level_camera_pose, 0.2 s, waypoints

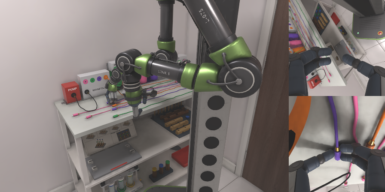R -258 588 1244, -20 96 -19, 60 -3 -80, 10, tips 0 -13 129, 12 14 130, -12 13 131. L -25 383 761, 20 77 61, -18 64 -75, 21, tips 0 20 130, 12 -18 131, -12 -18 131. Base. Camera 591, -1 40 92, 100 4 0
R436647561480596481560497420010t500500500i500500500m500500500 L494596440520577561482564425021t500500500i500500500m500500500 B500500500

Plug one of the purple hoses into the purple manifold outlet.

R436647561480596481560497420000t500499500i500496501m500501500
